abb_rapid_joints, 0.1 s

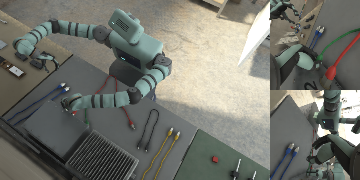R joints 77 85 -42 84 -84 129 8, 493 -315 154, 29 44 -85, -84 54 0, 34, tips 13 16 104, 20 63 106, 5 63 105. L joints 114 24 -87 57 -68 59 103, 610 -120 57, 24 -6 -97, 21 98 -1, 11, tips 21 -30 102, 21 -54 107, 5 -52 105. Torso joints 139. Base. Camera 889 424 1141, -49 -22 -85, -54 84 9
T_ROB_R: MoveAbsJ [77.4,84.9,-41.8,84.0,-84.1,128.9,7.9], vmax, fine, tool0;
T_ROB_R: g_MoveTo 34.3;
T_ROB_R: Set_thumb [13.0,16.0,104.2];
T_ROB_R: Set_index [20.0,62.7,105.6];
T_ROB_R: Set_middle [5.0,63.1,105.4];
T_ROB_L: MoveAbsJ [113.7,24.3,-87.0,57.0,-68.0,59.2,103.2], vmax, fine, tool0;
T_ROB_L: g_MoveTo 11.0;
T_ROB_L: Set_thumb [20.6,-29.8,102.4];
T_ROB_L: Set_index [20.9,-54.5,106.5];
T_ROB_L: Set_middle [5.4,-52.3,104.9];
Set_torso [138.5];
Set_base [0.0,0.0,0.0];

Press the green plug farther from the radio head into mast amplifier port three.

T_ROB_R: MoveAbsJ [77.6,84.7,-41.9,83.9,-84.2,128.9,8.0], vmax, fine, tool0;
T_ROB_R: g_MoveTo 34.2;
T_ROB_R: Set_thumb [12.9,16.1,104.2];
T_ROB_R: Set_index [20.0,63.4,105.5];
T_ROB_L: MoveAbsJ [114.0,25.2,-87.8,58.7,-68.8,57.0,106.8], vmax, fine, tool0;
T_ROB_L: g_MoveTo 0.6;
T_ROB_L: Set_thumb [19.7,-66.4,78.1];
T_ROB_L: Set_index [15.8,-27.0,93.6];
T_ROB_L: Set_middle [3.8,-31.1,93.2];
Set_base [0.1,0.0,0.0];
